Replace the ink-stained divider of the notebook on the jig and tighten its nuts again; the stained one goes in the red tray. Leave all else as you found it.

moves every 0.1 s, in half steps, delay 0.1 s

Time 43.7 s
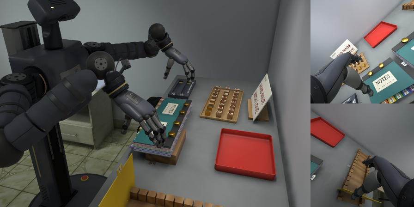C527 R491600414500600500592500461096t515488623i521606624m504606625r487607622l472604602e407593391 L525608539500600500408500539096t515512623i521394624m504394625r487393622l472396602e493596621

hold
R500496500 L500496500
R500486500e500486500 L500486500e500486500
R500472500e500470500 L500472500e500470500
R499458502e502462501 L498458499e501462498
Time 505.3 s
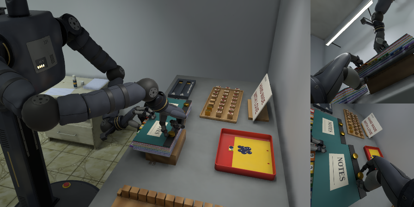C527 R514629464499600499578501563015t515525624i516568625m507543572r490540564l479539558e429577408 L495640499593519470482598506035t514477624i522427625m505428624r489457556l478458551e448619587

R499502502501418498500t500502500i499498500m500500502r500500502
R499500502501442498500t500505500i500495500
R500500500500474500500i500494500
R500500500500496500500t500504500i501495500
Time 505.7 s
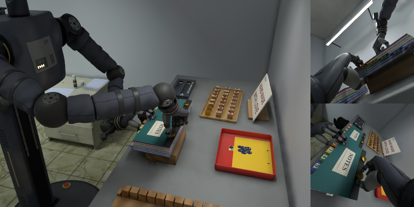C527 R514630465500600500542500591013t515527624i515567626m507543573r490540566l478539560e433579414 L495640499593519470482598506035t514477624i522427625m505428624r489457556l478458551e448619587

R500500500500504500500t500504499i501495499
R501500498500522500500t501511497i502489496m500500498r500501498l501500498e489494480
R501500498500542500500t502517495i503483494m500500497r500500497
R498500499498560499500m500500497l501501497
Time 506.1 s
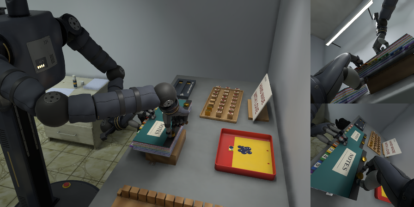C527 R514630464500600500550500587010t515529624i516564625m507543573r490540565l479539559e431578411 L495640499593519470482598506035t514477624i522427625m505428624r489457556l478458551e448619587

R498500499500570500500t502517495i502484495m500500497r500500497
R500498500500576500500m500500497r500500497l501500497e484492476
R500498500500578500500m500500497r500500497l500500498
R500500500501578498500
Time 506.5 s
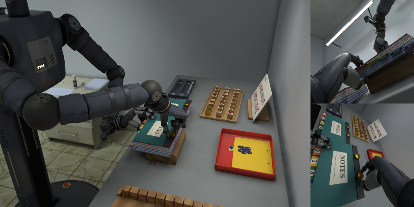C527 R514630464499600499582501557009t514529624i516564625m507543569r490540562l479540556e429576406 L495640499593519470482598506035t514477624i522427625m505428624r489457556l478458551e448619587

R500500500500584500500t504517495m500500497r500500497l500500498
R500500500500596500500
R502500501500600500500 Lt507450474
R502498501500598500500m500500497r500501498l500501498e535508561
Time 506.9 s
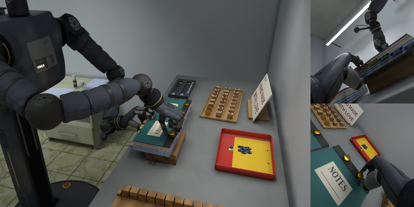C527 R514630464499600500600501497009t515530624i515564625m507543566r491540559l479540554e430578409 L495640499593519470482598506035t514477624i522427625m505428624r489457556l478458551e448619587

R500498500500590500500
R500498500498578499500
R500498500500556500500m500501499r499502499l500501499
R499500502499526502500
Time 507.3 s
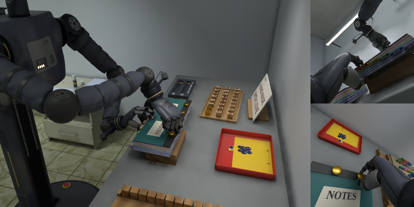C527 R514629464500600500574500433009t515529624i515563625m507543563r491541557l478541552e438580424 L495640499593519470482598506035t514477624i522427625m505428624r489457556l478458551e448619587

hold
R500498500
R500498500500500500500
hold
Rt503515495i502485495m500501500r500501500 Li499525492
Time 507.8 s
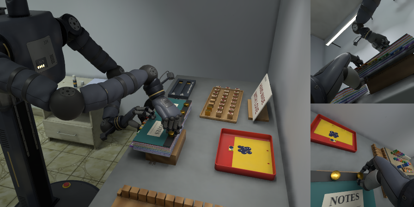C527 R514630464500600500570500428009t515529624i515563625m507544563r490542556l478542551e438580425 L495640499593519470482598506035t514477624i522427625m505428624r489457556l478458551e448619587

Rt501507498i501493498
R500500500500502500500t500499500i500501500m500499500r500499500
R500500500500500500500t500498500i500502500m500499500r500499500
R500498500500496500500t500497500i500503500
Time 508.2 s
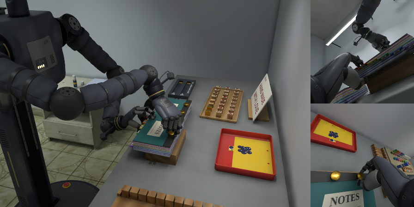C527 R514630464500600500570500428012t514528624i515565625m507544563r490542556l478541551e438580426 L495640499593519470482598506035t514477624i523428625m505428624r489457556l478458551e448619587

R500500500500466500500e489490467
R500500500500424500500
R499500497500396500500i500501500m500500502r500500502l500499501
R499500497502390501500i500501500m500499506r500500504l500499503e460488427
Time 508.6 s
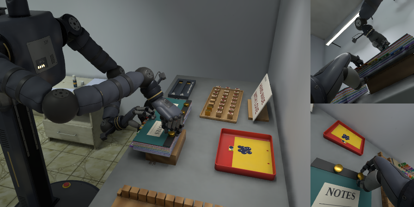C527 R514630465500600500595500468015t514526624i515567625m507544563r490542556l478541551e433579415 L495640499593519470482598506035t514477624i523428625m505428624r489457556l478458551e448619587

R500500500502398501500m499501507r500499503
R500498500501408498500m499500506r500499506l501499505e482476463
R500500500501416498500m499500505
R501498498502422501500m500499504r500500504l500500503
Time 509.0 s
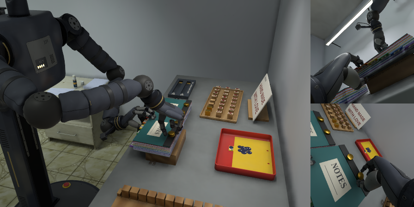C527 R514629465500600499593501536015t514526624i515568625m506543571r490540563l479540556e429574406 L495640500593519470482598506034t514477624i523428625m505428624r489457556l478458551e448619587

R501500498502424501500m500500502r500500502l500500502
R502500501503422499500m500500502r500500502l500500502
R500502500500420500500l501499502
R500500500500424500500t501504500i500495500
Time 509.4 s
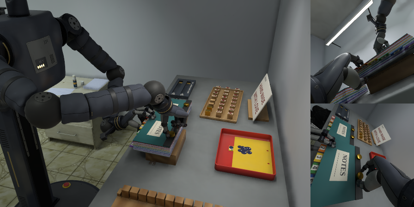C527 R514630464499600499559501581015t514526624i515569625m506543573r490540565l478539559e431577410 L495640499593519470482598506034t514477624i523428625m505428624r489457556l478458551e448619587

R499500502501452498500m500501501r500500501
R499500502501482498500t500504500i500495500
Rt500501500i500498499
R501500498500508500500t501507498i501492497m500500499r500500499l500500499
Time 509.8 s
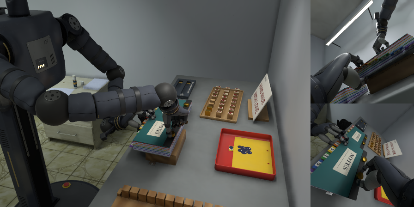C527 R514629465500600500540500592011t515528624i515565626m506544574r490540566l479539560e433577414 L495640500593519470482598506035t514477624i523428625m505428624r489457556l478458551e448619587

R500500500500528500500t501513496i502486495m500500497r500500497l500500497
R500500500499548502500t502517495i503484495l501500497e481490467
R499500497499564502500m500500497r500500497
R500500500500576500500m500500497r500500497l501501497e476502469
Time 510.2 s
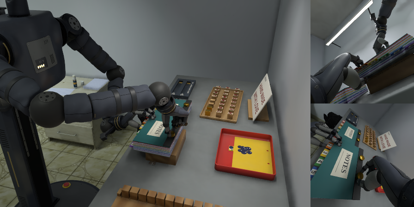C527 R514630464499600500562501579009t514529624i516564625m506544572r490540563l479539557e431577410 L495640499593519470482598506035t514477624i523428625m505428624r489457556l478458551e448619587

R500500500501580498500m500500497e483514482
R500500500500580500500t503515496i501484495m500500497r500500497
R500500500500584500500m500500497r500500497l500500498
R500500500500592500500
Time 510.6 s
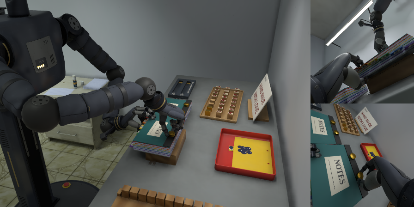C527 R514630464499600500595501532009t514530624i516564625m506544568r490540560l479540554e428577406 L495640499593519470482598506034t514477624i523428625m505428624r489457556l478458551e448619587

R500500500500598500500i502485495m500500497r500501497l500500498
R502500501500600500500
R502500501500596500500m500500497l500501499
R500500500500584500500e534502565
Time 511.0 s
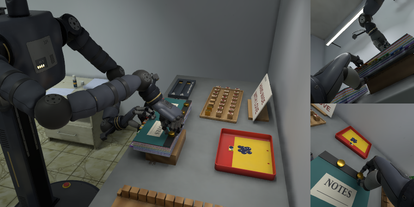C527 R514630464500600501593500462009t515529624i515564625m506544565r490541557l479540552e432580414 L495640499593519470482598506035t514477624i523428625m505428624r489457556l478458551e448619587

R500500500497568501500t502512497i502489497m500501499r499501499 Lt507450473
R500498500497542501500t501504499i501496499m500500501r500501500
Rt500499500i500501500r500499500l500499500
Rt500498500i499502500r500499500
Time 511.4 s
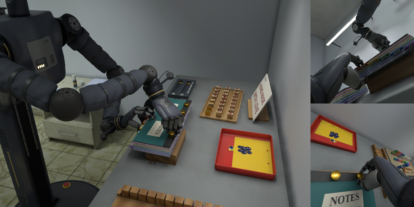C527 R514629464500600500570500428011t514528624i516565625m506544564r490542557l478541552e438581426 L495640499593519470482598506035t514478624i523428625m505428624r489457556l478458551e448619587

R500500500500490500500t500498500
R500500500499452502500i500501500
R500502500499412502500
R499500497502394501500m500500501r500500501l501500501e460488419
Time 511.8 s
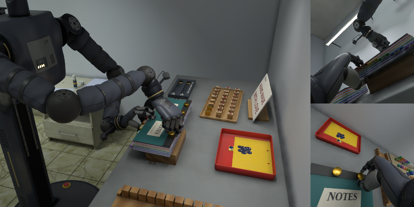C527 R514629465499600499589500455014t514526624i515566625m506544565r490541557l478540552e435581418 L495640500593519470482598506034t514477624i523428625m505428624r489457556l478458551e448619587

R499500497502392501500m500500502r500500502
R500500500500400500500t501499500m500500503r500500503l501500502e471478447
R500500500503408499500i500501500m500500505r500500504
R500498500503414499500m500500505r500500504l500500504
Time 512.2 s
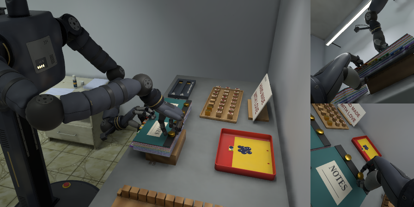C527 R514630465499600499596501527014t515526624i515567625m507544568r490540560l479540554e429577407 L495640500593519470482598506034t514477624i523428625m505428624r489457556l478458551e448619587

R501498498503418499500m500500505r500500504
R503498499502422501500m500499503r500500504l500500503
R502500501500420500500m500500502r500500502
R500500500500416500500m500500502r500500503l500499503
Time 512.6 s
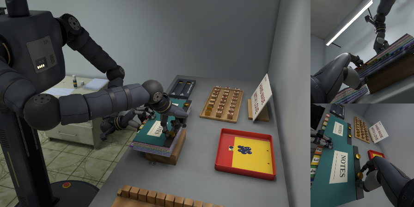C527 R514629464499600499570501571015t515525624i515568625m507543572r490540564l479540557e429577407 L495640499593519470482598506034t514477624i523428625m505428624r489457556l478458551e448619587

R500500500503436499500t500504500i500496500
R499500502503468499500
R498500499498492499500t500504500i500496500
R501500498498502499500t500501500i500499500
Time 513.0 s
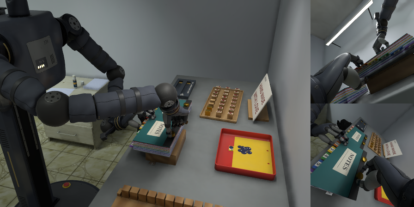C527 R514629465500600500539500592012t515528624i515566626m507543574r490540566l478539560e433578415 L495640500593519470482598506035t514477624i523428625m505428624r489457556l478458551e448619587

R501500498500518500500t501507498i501493498m500500499r500500498l501501499e494496486
R500500500500538500500t501513496i502487496m500500497r500500497l501500497
R501500498500556500500t501516495i502484495
R500500500500570500500m500500497r500500497l501500497
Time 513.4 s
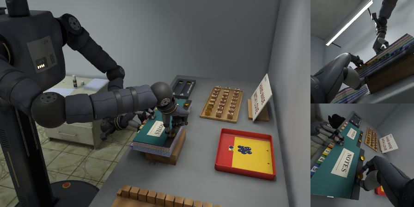C527 R514630464500600500561501579009t515530624i516564625m507543571r490540564l479539557e430578410 L495640499593519470482598506035t514477624i523428625m505428624r489457556l478458551e448619587

R500500500500576500500t502515496i502484495m500500497r500500497l501500497
R500500500500578500500m500500497
R500500500500578500500m500500497r500500497l500500498
R500500500500582500500m500500497l500500498
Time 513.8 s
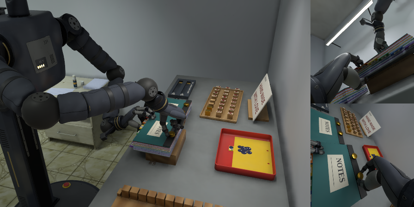C527 R514630464499600499594501534009t514529624i516564625m507543568r491540561l480539554e429575406 L495640499593519470482598506035t514478624i523428625m505428624r489457556l478458551e448619587

R500500500500592500500t503516495m500500497r499500497
R500500500500600500500
R502500501500600500500m500500497r500501498l500501499
R502500501500592500500
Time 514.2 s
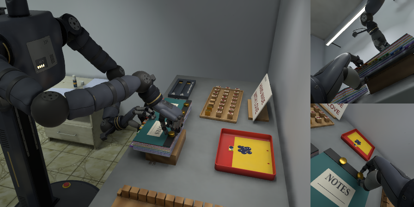C527 R514630464500600500594501465009t514530624i516564625m507543565r490540558l479539553e434578415 L495640499593519470482598506034t514477624i523428625m505428624r489457556l478458551e448619587

R500500500500580500500
R500498500498560499500i502485495m500501499r499501499l500501499e525500554
R500498500497532501500
R500500500499510502500
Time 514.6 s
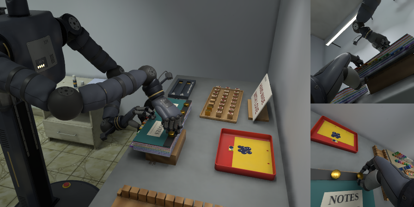C527 R514629464500600500570500429009t514530624i515564625m507544563r490541557l479541552e438579425 L495640499593519470482598506035t514478624i523428625m505428624r489457556l478458551e448619587

Rt504516495m500501500r500501499l500501499
hold
hold
hold
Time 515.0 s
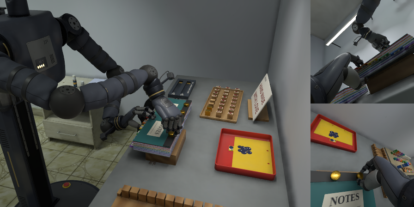C527 R514630464500600500570500429010t515530624i515564625m507545563r490542556l478542551e438579425 L495640499593519470482598506035t514478624i523428625m505428624r489457556l478458551e448619587

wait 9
R500500500500502500500t501508498i501492498
Rt500499500i500499500
R500500500500500500500t500498500i500502500
R500500500500490500500t500498500i500503500
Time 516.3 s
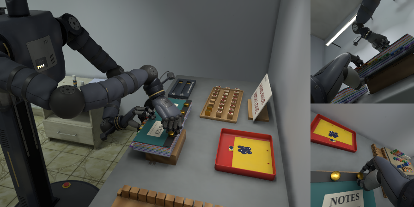C527 R514630464500600500570500428012t515527624i515565625m507545563r490542556l478542551e438579425 L495640499593519470482598506035t514478624i523428625m505428624r489457556l478458551e448619587

R500500500500452500500
R500500500500412500500i500501500e468490427
R499500497500394500500
R499500497502392501500
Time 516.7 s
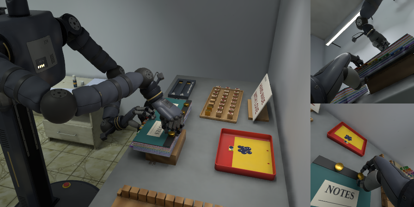C527 R514630464499600499597500474014t515527624i515567625m507545563r490542556l478542551e433577413 L495640499593519470482598506035t514477624i523428625m505428624r489457556l478458551e448619587

R500500500502400501500t500499500m500500501r500500501l500500501e469480446
R500498500503408499500m500499505r500500503l500499504
R501498498501416498500
R501500498501420498500i500501500m500499507r500499504
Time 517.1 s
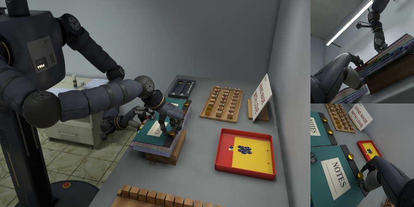C527 R514630465499600499591501542014t515526624i515567625m507544567r490542559l478541554e429574406 L495640499593519470482598506034t514477624i523428625m505428624r489457556l478458551e448619587

R501500498502424501500m500498504r500500503l501498503
R500500500502422501500m499499503r500500503
R502500501500418500500m499500502r500500502l501499503
R501500503501434498500t500504500i500496500m499501504r500498504l500500503
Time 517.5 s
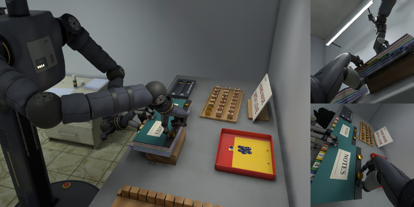C527 R514629464499600499553501585014t515526624i515568625m506543571r490542562l479539557e432577411 L495640499593519470482598506034t514477624i523428625m505428624r489457556l478458551e448619587

R499500502501466498500
R498500499500490500500i500496500r500499503
R498500499500500500500t500499500i499500500
R500500500500514500500t501505499i501494499m500500499r500501500e494490486
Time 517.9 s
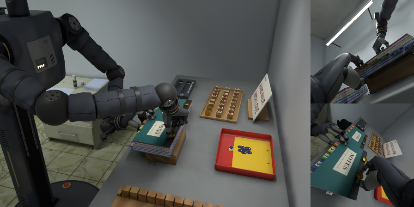C527 R514629464500600500540500592011t515528624i515566626m506543574r490540566l478539559e433577414 L495640499593519470482598506035t514477624i523428625m505428624r489457556l478458551e448619587

R500500500500536500500t502512497i502487496m500500497r500500497l501500497
R501500498500556500500t502517495i503483494
R501500498500568500500i502485495m500500497r500500497 Lt507450473
R500500500500574500500t502517495i502485495m500500497r500500497l501501498e484504478
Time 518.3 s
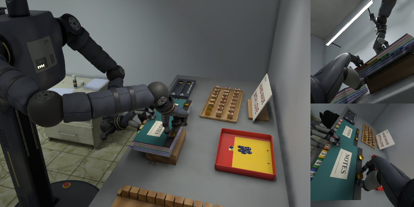C527 R514630464500600500570500571009t515529624i516564625m506544571r490540563l479539557e430575407 L495640499593519470482598506035t514477624i523428625m505428624r489457556l478458551e448619587

R500500500500578500500m500500497r500500497l501501498e487518490 Lm501522491
R500500500500582500500m500500497l500501498
R500500500500586500500m500500497r500500497l500500498
R500500500500594500500
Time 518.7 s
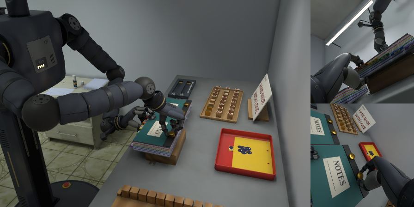C527 R514630464500600500596501527009t514529624i516564625m506544568r490540560l479540554e428577406 L495640500593519470482598506035t515477624i523428625m507428624r489457556l478458551e448619587

R500500500500600500500m500500497r500501497l500501498 Lm498522491
R500500500500600500500
R500500500500592500500t504517495m500500497l500501498e536506566 Lt507449473
R500500500497580501500m500501498r499501499
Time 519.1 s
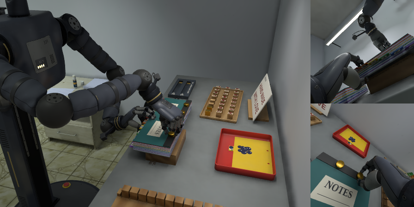C527 R514630464500600501587500451009t514529624i516564625m506544564r490541557l479541552e435580418 L495640500593519470482598506035t515478624i523428625m506428624r489457556l478458551e448619587

R500498500497562501500t502510498i501491498m500501499r500501499
R499500502499534502500t500502500i500498500m500500501r500500501l500500501
R500500500t499499500i500501500r500499501
R500500500500500500500t500498500i500502500
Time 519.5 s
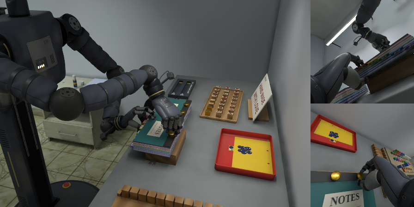C527 R514629464500600500569500428011t514528624i516565625m506544564r490541558l478541552e438581426 L495640500593519470482598506035t515478624i523428625m506428624r489457556l478458551e448619587

R500500500500480500500
R500502500499438502500e479492447
R501500498499404502500
R499500497500392500500t500499500m500499504r500500502l500500502
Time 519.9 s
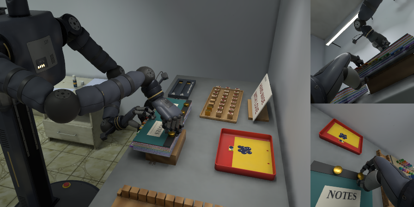C527 R514630465499600500588501452013t514527624i516567625m506544564r490541558l478541552e436580421 L495640500593519470482598506035t515477624i523428625m506428624r489457556l478458551e448619587

R499500497503394499500e464486434
R500500500503402499500m500499503e474474450
R501498498503412499500m500500502r500500502l500500501
R501498498500418500500t501499500i500501500m500501503r500500504l500500502
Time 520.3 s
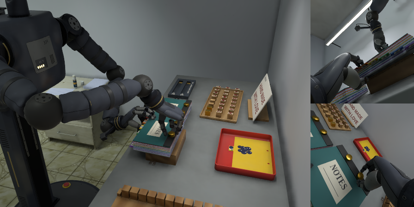C527 R514630465499600499595501532013t514526624i516567625m506543568r490541560l478541554e429576406 L495640500593519470482598506035t515477624i523428625m506428624r489457556l478458551e448619587

R503498499500422500500m500501504r500500504
R502498501502424501500m500500502r500500502
R500500500502420501500i499500500m500500502r500500502l500500501
R500500500501418498500t500502500i499498500m500500503r500500503l501498504
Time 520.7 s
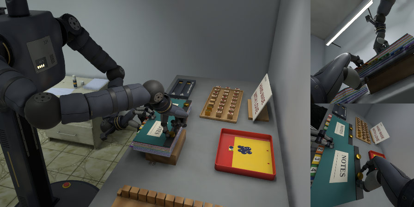C527 R514629464499600499568501573015t515525624i516568625m506543571r490540563l478541556e429576408 L495640500593519470482598506035t515477624i523428625m506428624r489457556l478458551e448619587

R499500502501442498500t500505500i499495500
R499500502500474500500i500495500
R501500498500496500500t500499500i500497500
R501500498500504500500t501505498i501494498m500500499r500500499l500500499
